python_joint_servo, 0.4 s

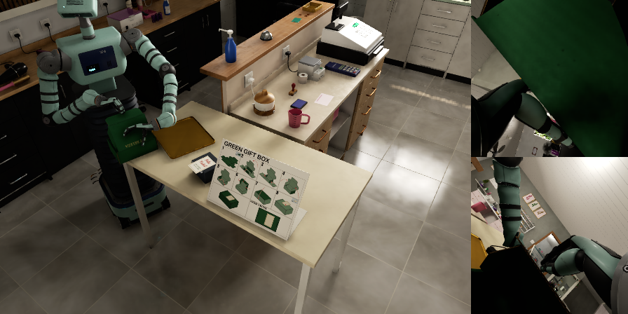R joints 10 22 -42 135 -8 -53 43, 398 -17 1072, 73 29 -62, 49 41 77, 0, tips 12 37 105, 18 45 106, 3 43 105. L joints 71 27 -93 49 -9 71 11, 528 -23 977, 23 -75 -62, 47 65 -60, 81, tips 13 11 103, 17 -89 104, 4 -90 105. Torso joints 342. Base. Camera 2054 -368 2113, -64 40 -65, 55 84 -2
right.servo_j([0.172, 0.386, -0.739, 2.349, -0.141, -0.916, 0.758])
right.gripper.move(0.000)
right.move_thumb(0.012, 0.037, 0.105)
right.move_index(0.018, 0.045, 0.106)
right.move_middle(0.003, 0.043, 0.105)
left.servo_j([1.238, 0.479, -1.622, 0.849, -0.149, 1.240, 0.187])
left.gripper.move(0.081)
left.move_thumb(0.013, 0.011, 0.103)
left.move_index(0.017, -0.089, 0.104)
left.move_middle(0.004, -0.090, 0.105)
torso.move(0.342)
base.move(0.000, 0.000, 0.000)

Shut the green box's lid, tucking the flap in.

right.servo_j([0.081, 0.395, -0.774, 2.338, -0.267, -0.823, 0.771])
right.move_thumb(0.013, 0.041, 0.103)
right.move_index(0.018, 0.043, 0.105)
right.move_middle(0.003, 0.042, 0.105)
left.servo_j([1.243, 0.467, -1.631, 0.828, -0.209, 1.294, 0.099])
left.move_thumb(0.013, 0.010, 0.103)
